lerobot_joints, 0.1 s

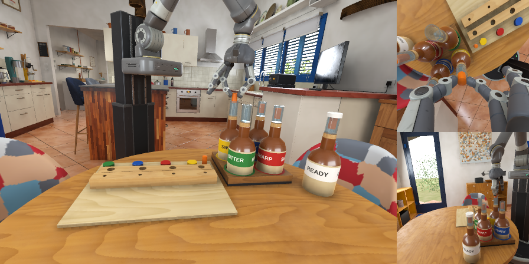R joints -9 33 -11 105 -6 52 145, 584 -7 310, -4 -1 -100, -97 -26 4, 16, tips 0 -23 175, 30 95 176, 0 16 178, -30 108 171. Torso joints 887. Camera 936 -707 348, -58 77 -26, 79 61 5
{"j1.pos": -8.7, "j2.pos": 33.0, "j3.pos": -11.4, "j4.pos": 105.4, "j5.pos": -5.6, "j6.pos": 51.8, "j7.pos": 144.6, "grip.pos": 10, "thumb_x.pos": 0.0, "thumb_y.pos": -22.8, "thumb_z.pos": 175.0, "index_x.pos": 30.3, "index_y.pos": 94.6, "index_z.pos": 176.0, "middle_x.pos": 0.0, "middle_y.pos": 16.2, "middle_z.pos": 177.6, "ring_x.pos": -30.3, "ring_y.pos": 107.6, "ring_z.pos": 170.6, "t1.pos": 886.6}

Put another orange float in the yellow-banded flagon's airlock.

{"j1.pos": -8.6, "j2.pos": 33.7, "j3.pos": -11.3, "j4.pos": 105.7, "j5.pos": -4.9, "j6.pos": 50.5, "j7.pos": 144.8, "grip.pos": 1, "thumb_x.pos": 0.0, "thumb_y.pos": -16.3, "thumb_z.pos": 172.7, "index_x.pos": 30.3, "index_y.pos": 94.2, "index_z.pos": 176.2, "middle_x.pos": 0.0, "middle_y.pos": 6.1, "middle_z.pos": 174.3, "ring_x.pos": -30.3, "ring_y.pos": 108.3, "ring_z.pos": 169.6, "t1.pos": 886.7}
